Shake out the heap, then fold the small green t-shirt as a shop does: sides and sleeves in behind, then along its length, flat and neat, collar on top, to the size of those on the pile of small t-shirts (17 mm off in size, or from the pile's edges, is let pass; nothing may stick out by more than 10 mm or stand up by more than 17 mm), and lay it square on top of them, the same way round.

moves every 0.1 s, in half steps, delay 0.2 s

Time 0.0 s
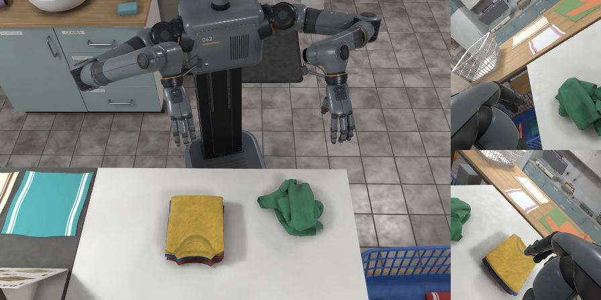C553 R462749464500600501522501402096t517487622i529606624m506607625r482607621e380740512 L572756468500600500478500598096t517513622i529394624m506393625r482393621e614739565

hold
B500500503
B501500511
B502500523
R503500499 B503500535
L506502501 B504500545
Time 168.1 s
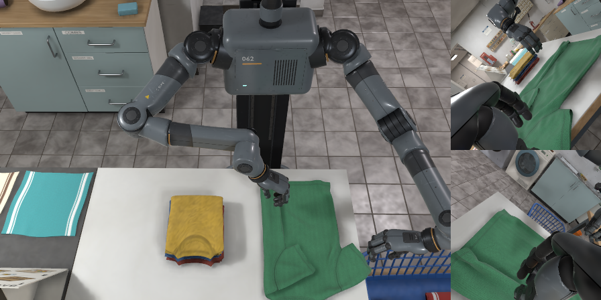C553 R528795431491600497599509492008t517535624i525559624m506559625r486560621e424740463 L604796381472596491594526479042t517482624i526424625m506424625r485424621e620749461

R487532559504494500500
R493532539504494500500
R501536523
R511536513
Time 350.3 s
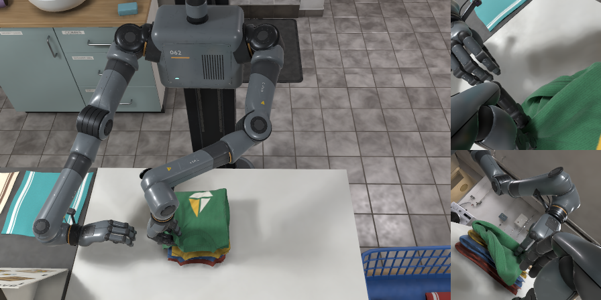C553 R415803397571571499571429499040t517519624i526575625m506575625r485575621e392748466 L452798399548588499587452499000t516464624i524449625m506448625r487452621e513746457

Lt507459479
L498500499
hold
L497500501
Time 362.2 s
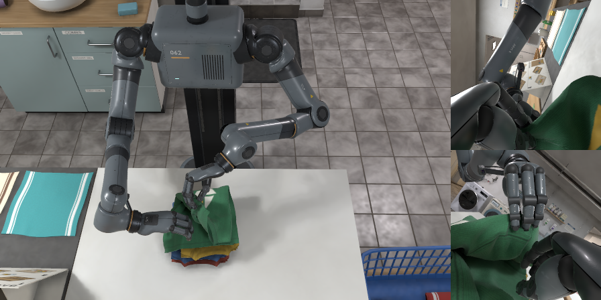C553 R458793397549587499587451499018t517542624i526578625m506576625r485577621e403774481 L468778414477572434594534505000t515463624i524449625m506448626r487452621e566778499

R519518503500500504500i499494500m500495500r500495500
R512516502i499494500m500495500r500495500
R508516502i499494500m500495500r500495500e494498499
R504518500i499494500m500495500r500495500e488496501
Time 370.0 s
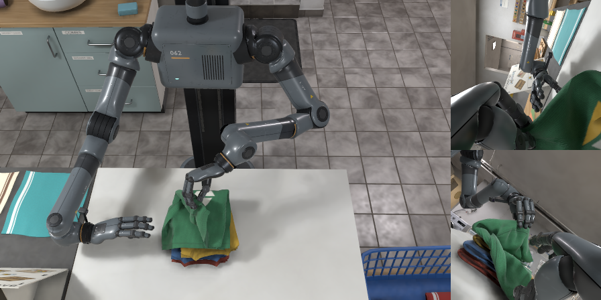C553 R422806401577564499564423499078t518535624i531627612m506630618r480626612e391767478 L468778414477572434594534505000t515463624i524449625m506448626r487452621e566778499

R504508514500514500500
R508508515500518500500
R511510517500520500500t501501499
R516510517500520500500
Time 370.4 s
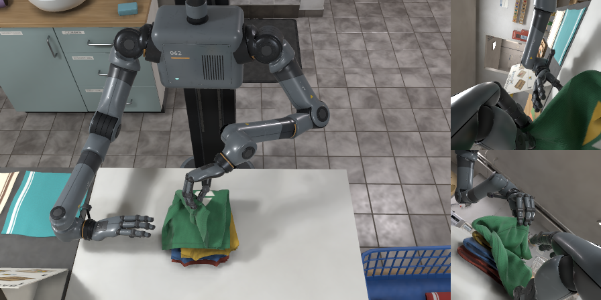C553 R423807402576565493564424494081t518534624i532628611m506635616r480629610e390775486 L468778414477572434594534505000t515463624i524449625m506448626r487452621e566778499

R516510517500520500500
R517510518500520500500
R520508518500518500500t500501500
R525508518499518502500t500501499
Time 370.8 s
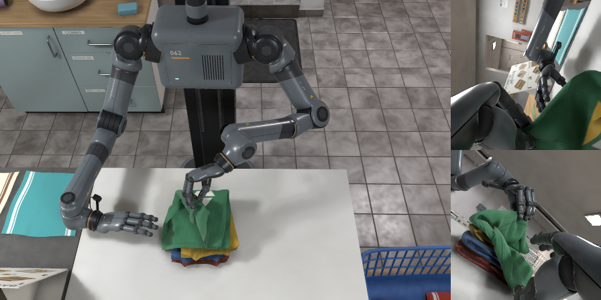C553 R425809406574565482563424484080t519535623i532628611m506635616r480629610e391785500 L468778414477572434594534505000t515463624i524449625m506448626r487452621e566778499

R529510518499520502500
R534508518498518499500t500501499
R537506515498516499500t500502499
R535504512500512500500e517512536
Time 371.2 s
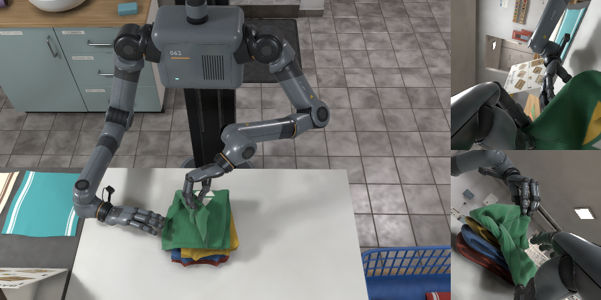C553 R430811409569566471561425474079t519537622i532628611m506635616r480629610e395791512 L468778414477572434594534505000t515463624i524449625m506448626r487452621e566778499

R526504507500510500500t500501500
R513502505
hold
Rt500499501
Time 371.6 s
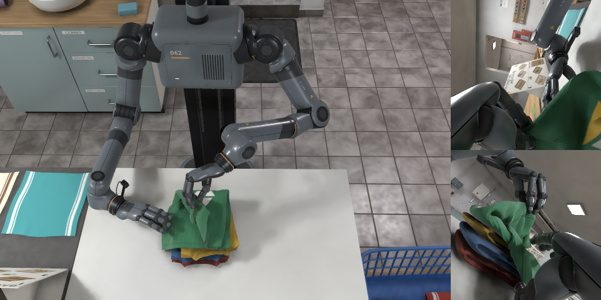C553 R437812411566566464558425469077t519538621i532628611m506635616r480629610e399794520 L468778414477572434594534505000t515463624i524449625m506448626r487452621e566778499

hold
hold
R508500498e496498500
R514500494500502500500e493498501
R520500492500504500500e495498502
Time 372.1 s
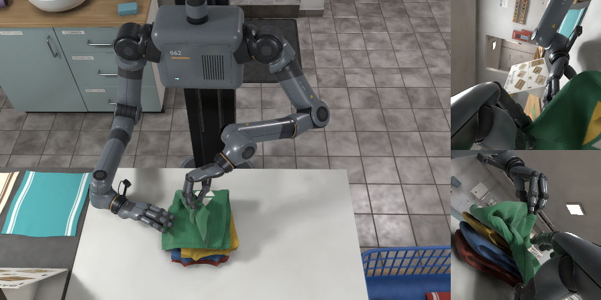C553 R437812412566566464558425468078t519537622i532628611m506635616r480629610e399795521 L468778414477572434594534505000t515463624i524449625m506448626r487452621e566778499

R522500493500504500500e496500503
R522500493500504500500
R517500493
R511500497
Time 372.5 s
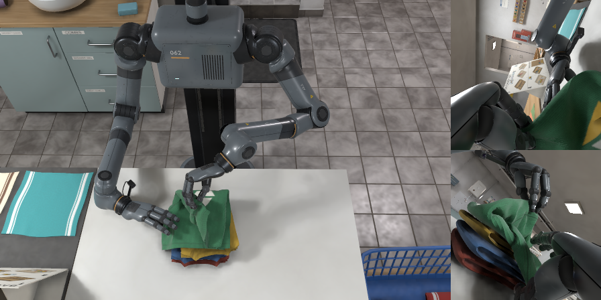C553 R441813410565566463557425467078t519537623i532628611m506635616r480629610e398794521 L468778414477572434594534505000t515463624i524449625m506448626r487452621e566778499

Rt500501499
hold
hold
R499500497
R499500493500496500500
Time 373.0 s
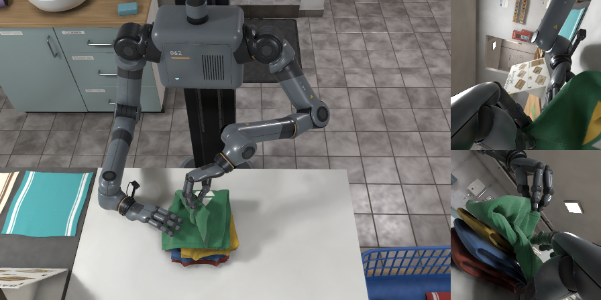C553 R444813409565566462557425467077t519538622i532628611m506635616r480629610e399795521 L468778414477572434594534505000t515463624i524449625m506448626r487452621e566778499

R499500488500494500500
R499500486500492500500
R500500484500490500500
R500500482500490500500
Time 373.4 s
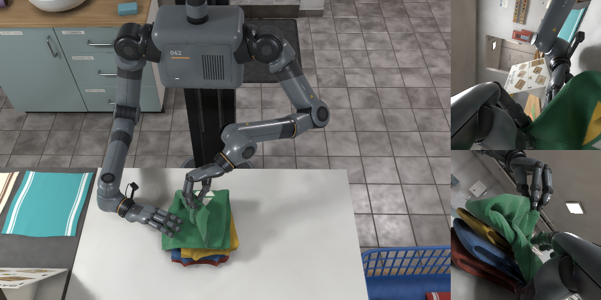C553 R443813408566566463557425468077t519538622i532628611m506635616r480629610e399794518 L468778414477572434594534505000t515463624i524449625m506448626r487452621e566778499

R498498483500488500500
R497498485500488500500
R497496485500488500500
R499494486500488500500
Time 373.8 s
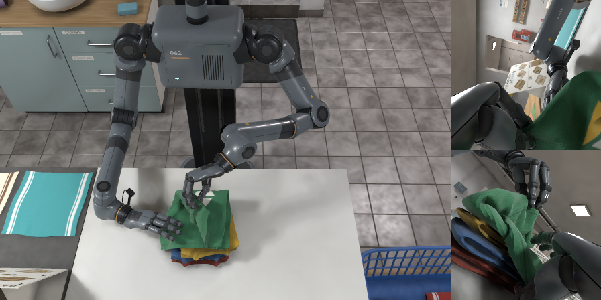C553 R444813404569566469560425473077t519538622i532628611m506635616r480629610e398791510 L468778414477572434594534505000t515463624i524449625m506448626r487452621e566778499

R499490486500488500500
R498490487500486500500
R497490489500486500500
R497490489502488501500
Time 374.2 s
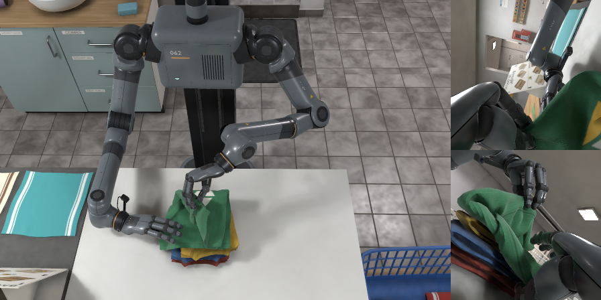C553 R443811401572565475562424479077t519538622i532628611m506635616r480629610e397788502 L468778414477572434594534505000t515463624i524449625m506448626r487452621e566778499

R495490488501488503500
R496488491499488502500
R496486491499488502500
R493486492501488503500
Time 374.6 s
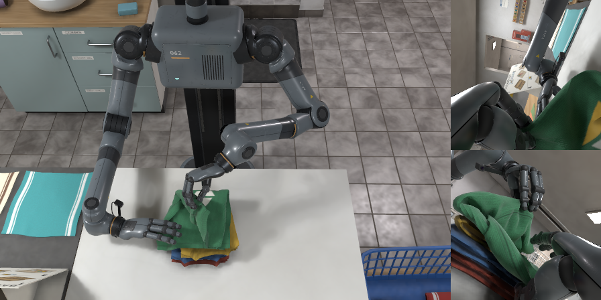C553 R443809399573566483564425485077t519538622i532628611m506635616r480629610e396783494 L468778414477572434594534505000t515463624i524449625m506448626r487452621e566778499

R492486494501488503500
R493486496501488503500
R495484497501490503500
R495486497501492503500
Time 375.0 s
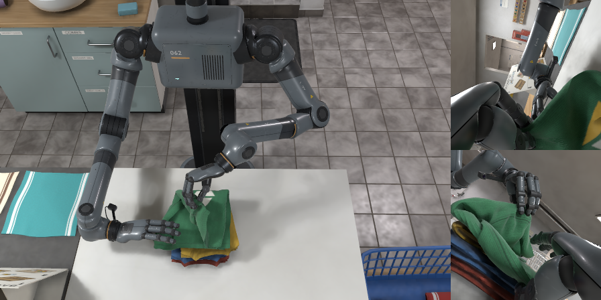C553 R442806398574567489566426491077t519538622i532628611m506635616r480629610e395778488 L468778414477572434594534505000t515463624i524449625m506448626r487452621e566778499

R494490499502494501500
R494490499500496500500
hold
hold
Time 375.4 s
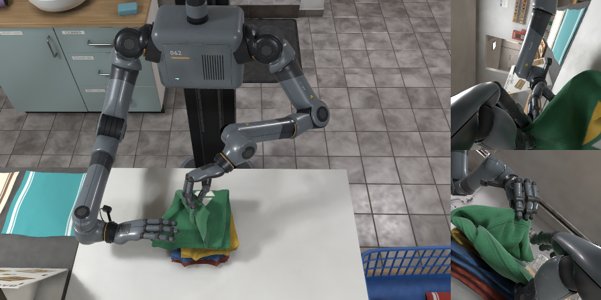C553 R440803397573568495568427495077t519538622i532628611m506635616r480629610e395775484 L468778414477572434594534505000t515463624i524449625m506448626r487452621e566778499

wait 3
Ri500498502r500499501
Rt500499500i499494504m500487506r502485508
Ri498486508m500484508
Ri498485508m500484507r502485508
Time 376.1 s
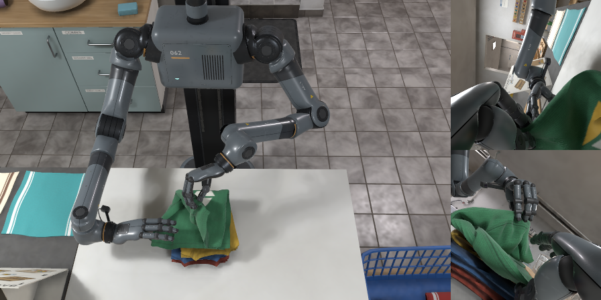C553 R440803397573568495568427495077t519538622i532628611m506635616r480629610e395774483 L468778414477572434594534505000t515463624i524449625m506448626r487452621e566778499

Ri498485507m500483506r502484506
Ri498484506m500483505r502484505
Rt500500501i498484505m500483504r502484504
Rt500499501i498484503m500483502r502484503
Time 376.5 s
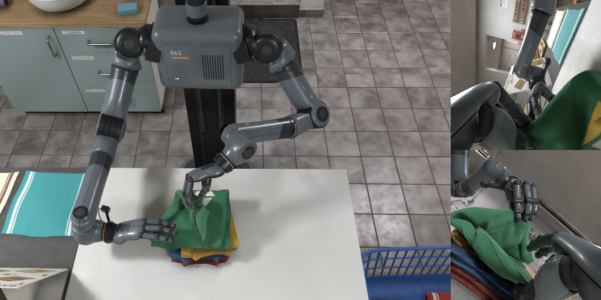C553 R440803397573568495568427495061t519537622i530612620m506616625r482611620e395774483 L468778414477572434594534505000t515463624i524449625m506448626r487452621e566778499

Rt500498501i498484502m500483501r502484502
Rt499498501i498484501m500483500r502484501
Rt499498501i498484500m500483499r501484499
Ri499484499m500483498r501485498
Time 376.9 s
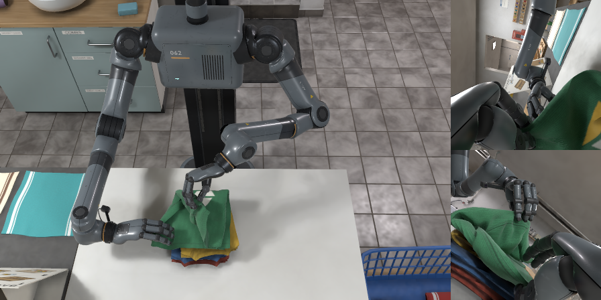C553 R440803397573568495568427495040t519536623i528592625m506594629r484590625e395774483 L468778414477572434594534505000t515463624i524449625m506448626r487452621e566778499

Ri499485499m500484497r501488498
Ri499487499m500484496r501491497
R496498498i499488498m500485495
R494498499i499488497m500486494
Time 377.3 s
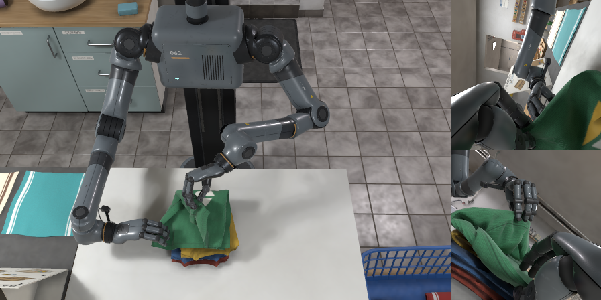C553 R440803397573568495568427495022t518534624i526572625m506573627r485571623e395774483 L468778414477572434594534505000t515463624i524449625m506448626r487452621e566778499

R491498500i499488497m500487495
R491500500i499489497m500489495
R494500499i499490497m500492497
R496500500
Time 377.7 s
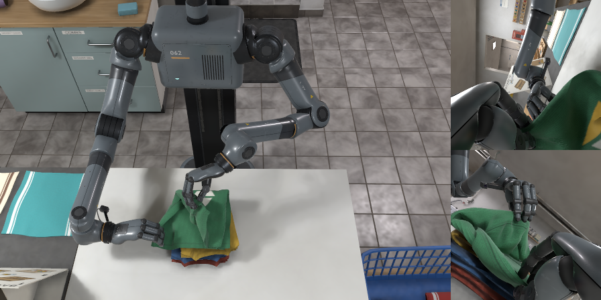C553 R439803397573568495568427495005t518535624i524557622m506555620r486566621e394774483 L468778414477572434594534505000t515463624i524449625m506448626r487452621e566778499

Ri500495499
hold
hold
hold
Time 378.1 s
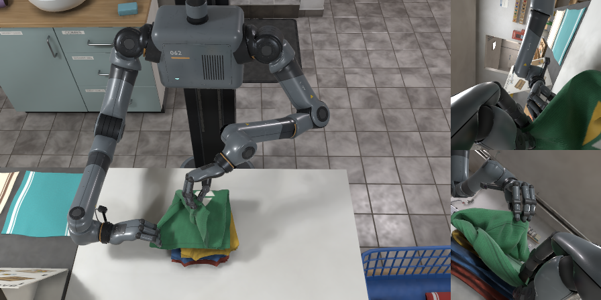C553 R438803397573568495568427495000t518533624i524549620m506548617r486566621e394773483 L468778414477572434594534505000t515463624i524449625m506448626r487452621e566778499

Rt502512498
hold
Rt502511498
Ri500497498
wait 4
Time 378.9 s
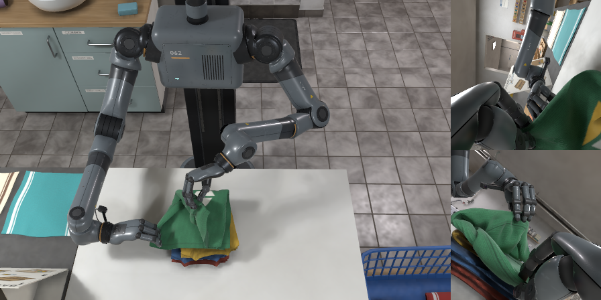C553 R438803397573568495568427495000t518536624i524551621m506548618r486566621e394773483 L468778414477572434594534505000t515463624i524449625m506448626r487452621e566778499

hold
R502494501501498503500
R504488500500498504500
R506484501499500506500 L502500501
R508482502501500507500
R511480501501498507500 L503500504
